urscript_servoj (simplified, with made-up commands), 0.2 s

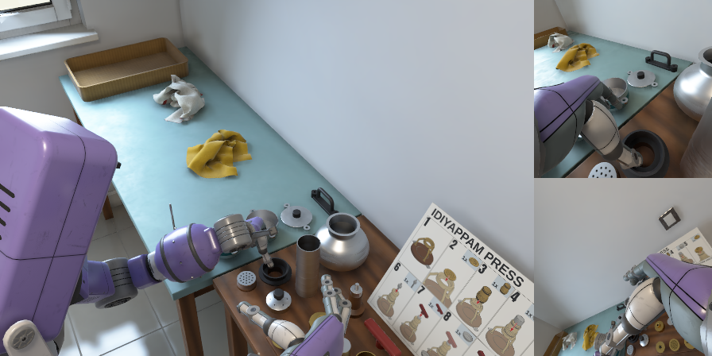R joints 82 48 -20 130 -96 62 -82, 423 -43 1314, -8 97 -23, 100 7 -5, 96, tips 15 -12 123, 21 106 124, 4 106 125, -13 107 122. L joints 39 33 -3 102 -2 -91 86, 535 420 899, 36 -5 -93, -20 -98 -2, 53, tips 15 -1 124, 16 -93 125, 6 -44 75, -10 -40 66. Torso joints 455. Camera 279 -441 1855, 22 75 -63, 96 -30 -1
right: servoj([1.4327, 0.8340, -0.3515, 2.2620, -1.6831, 1.0852, -1.4298])
right: rq_move(0)
right: set_thumb([0.015, -0.012, 0.123])
right: set_index([0.021, 0.106, 0.124])
right: set_middle([0.004, 0.106, 0.125])
right: set_ring([-0.013, 0.107, 0.122])
left: servoj([0.6857, 0.5708, -0.0482, 1.7785, -0.0278, -1.5853, 1.5058])
left: rq_move(114)
left: set_thumb([0.015, -0.001, 0.124])
left: set_index([0.016, -0.093, 0.125])
left: set_middle([0.006, -0.044, 0.075])
left: set_ring([-0.010, -0.040, 0.066])
set_torso([0.455])

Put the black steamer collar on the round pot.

left: servoj([0.6758, 0.5683, -0.0474, 1.7959, -0.0311, -1.5938, 1.5098])
left: rq_move(115)
left: set_ring([-0.010, -0.040, 0.067])
